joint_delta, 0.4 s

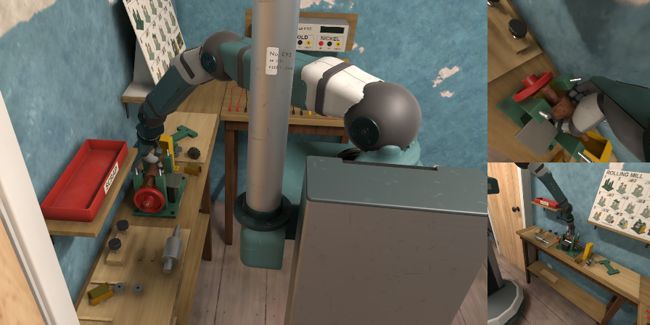R joints -54 83 54 22 -46, 461 529 111, 29 -34 -89, -4 93 -36, 35, tips 16 22 124, 25 72 125, 8 73 125. Torso joints 935. Base. Camera -538 160 890, 81 7 -58, 11 -99 2

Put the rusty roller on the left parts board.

R500470530498500486t504542482i497477493m498477491 B500500500
